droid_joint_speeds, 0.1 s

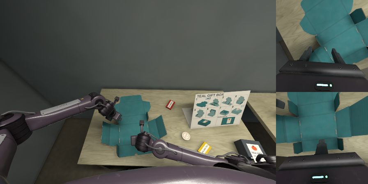R joints 6 33 -65 113 3 -76 68, 336 -42 152, 36 3 -93, -1 -100 -3, 0. L joints 60 35 -90 90 -56 -31 97, 495 106 168, 25 -9 -96, -59 -80 -7, 68. Torso joints 934. Base. Camera 132 -8 860, 63 -7 -77, -11 -99 0

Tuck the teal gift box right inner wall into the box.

[0.45, -0.32, -0.94, -0.27, 0.38, -0.18, 0.29, 1.00, 0.23, -0.54, -0.29, -1.09, -0.04, 0.67, -1.36, 0.20, -0.012, 0.000, 0.000, 0.00]
